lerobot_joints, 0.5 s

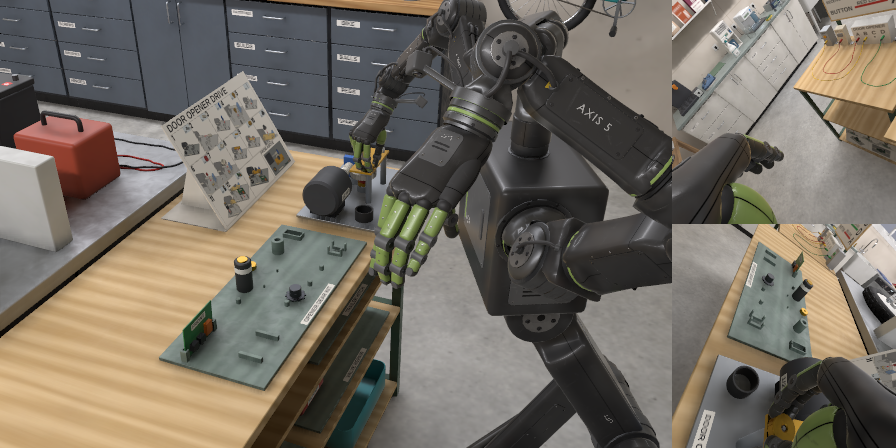R joints 1 125 -67 88 15 60 52, 230 -581 122, 2 1 -100, 70 71 2, 17, tips 15 30 124, 24 59 125, 7 65 126, -10 41 59, -21 40 53. L joints 28 130 19 104 111 -102 54, 270 415 508, 0 1 -100, -77 -64 -1, 96, tips 15 12 123, 21 -106 124, 4 -106 125, -13 -107 122, -28 -104 102. Torso joints 449. Base. Camera 385 1085 939, -3 -86 -51, -100 5 -1
{"right_j1.pos": 1.0, "right_j2.pos": 125.2, "right_j3.pos": -66.6, "right_j4.pos": 88.2, "right_j5.pos": 15.2, "right_j6.pos": 59.5, "right_j7.pos": 51.8, "right_grip.pos": 18, "right_thumb_x.pos": 15.3, "right_thumb_y.pos": 30.3, "right_thumb_z.pos": 124.1, "right_index_x.pos": 24.4, "right_index_y.pos": 59.3, "right_index_z.pos": 125.1, "right_middle_x.pos": 6.8, "right_middle_y.pos": 65.4, "right_middle_z.pos": 125.9, "right_ring_x.pos": -10.0, "right_ring_y.pos": 40.7, "right_ring_z.pos": 59.0, "right_little_x.pos": -21.3, "right_little_y.pos": 39.7, "right_little_z.pos": 53.0, "left_j1.pos": 28.2, "left_j2.pos": 129.6, "left_j3.pos": 19.1, "left_j4.pos": 104.1, "left_j5.pos": 110.7, "left_j6.pos": -101.9, "left_j7.pos": 53.6, "left_grip.pos": 100, "left_thumb_x.pos": 15.0, "left_thumb_y.pos": 12.0, "left_thumb_z.pos": 123.1, "left_index_x.pos": 21.1, "left_index_y.pos": -105.6, "left_index_z.pos": 124.2, "left_middle_x.pos": 4.0, "left_middle_y.pos": -106.2, "left_middle_z.pos": 125.3, "left_ring_x.pos": -12.5, "left_ring_y.pos": -106.9, "left_ring_z.pos": 121.5, "left_little_x.pos": -28.1, "left_little_y.pos": -104.4, "left_little_z.pos": 102.2, "t1.pos": 449.1, "forward.pos": 0.0, "left.pos": 0.0, "turn_left.pos": 0.0}

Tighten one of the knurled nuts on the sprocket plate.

{"right_j1.pos": 7.2, "right_j2.pos": 131.1, "right_j3.pos": -73.9, "right_j4.pos": 101.4, "right_j5.pos": 31.0, "right_j6.pos": 39.2, "right_j7.pos": 60.9, "right_grip.pos": 2, "right_thumb_x.pos": 18.3, "right_thumb_y.pos": 62.3, "right_thumb_z.pos": 110.1, "right_index_x.pos": 21.4, "right_index_y.pos": 44.3, "right_index_z.pos": 119.1, "right_middle_x.pos": 5.8, "right_middle_y.pos": 45.4, "right_middle_z.pos": 116.9, "right_ring_x.pos": -10.0, "right_ring_y.pos": 42.5, "right_ring_z.pos": 55.9, "right_little_x.pos": -21.4, "right_little_y.pos": 41.0, "right_little_z.pos": 51.3, "left_j1.pos": 28.2, "left_j2.pos": 129.6, "left_j3.pos": 19.1, "left_j4.pos": 104.2, "left_j5.pos": 110.7, "left_j6.pos": -101.9, "left_j7.pos": 53.6, "left_grip.pos": 100, "left_thumb_x.pos": 15.0, "left_thumb_y.pos": 12.0, "left_thumb_z.pos": 123.1, "left_index_x.pos": 21.1, "left_index_y.pos": -105.6, "left_index_z.pos": 124.2, "left_middle_x.pos": 4.0, "left_middle_y.pos": -106.2, "left_middle_z.pos": 125.3, "left_ring_x.pos": -12.6, "left_ring_y.pos": -106.9, "left_ring_z.pos": 121.5, "left_little_x.pos": -28.2, "left_little_y.pos": -104.4, "left_little_z.pos": 102.2, "t1.pos": 449.1, "forward.pos": 0.0, "left.pos": 0.0, "turn_left.pos": 0.0}
